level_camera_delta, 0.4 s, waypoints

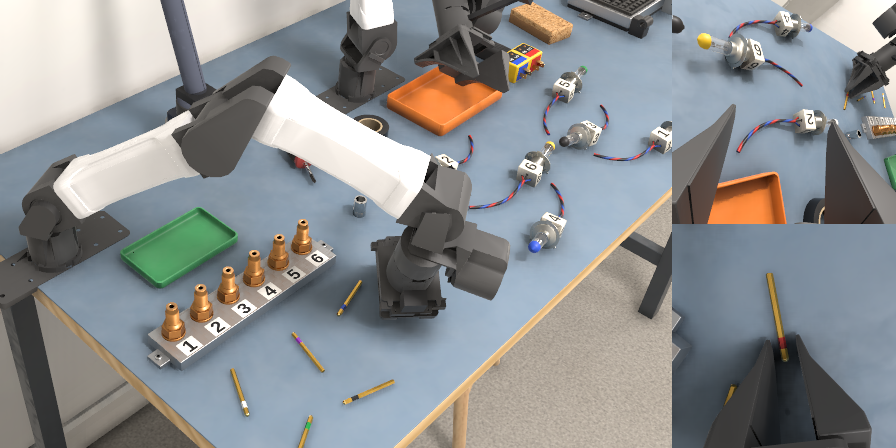R 134 805 858, -4 89 45, 100 0 10, 20. L 291 713 1193, 14 42 -90, -76 -53 -37, 75. Camera 819, 5 65 76, 100 -7 0

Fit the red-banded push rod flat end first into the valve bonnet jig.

R498500499498500500480
